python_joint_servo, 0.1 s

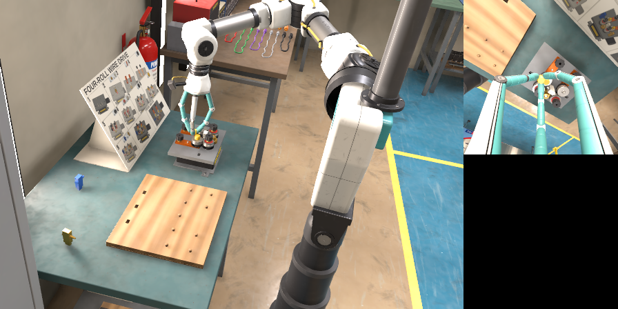R joints 109 62 -118 106 -85 77 -61, 463 -282 147, 0 0 -100, 21 -98 0, 12, tips 0 -11 199, 11 6 199, -12 8 199. Torso joints 433. Camera 86 879 918, 17 -80 -57, -95 -29 12
arm.servo_j([1.894, 1.087, -2.058, 1.848, -1.489, 1.336, -1.065])
arm.gripper.move(0.012)
arm.move_thumb(0.000, -0.011, 0.199)
arm.move_index(0.011, 0.006, 0.199)
arm.move_middle(-0.012, 0.008, 0.199)
torso.move(0.433)

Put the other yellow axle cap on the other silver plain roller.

arm.servo_j([1.943, 1.204, -2.105, 1.797, -1.497, 1.360, -1.229])
arm.gripper.move(0.000)
arm.move_thumb(0.000, 0.001, 0.194)
arm.move_index(-0.005, -0.003, 0.193)
arm.move_middle(0.003, -0.001, 0.192)
torso.move(0.429)
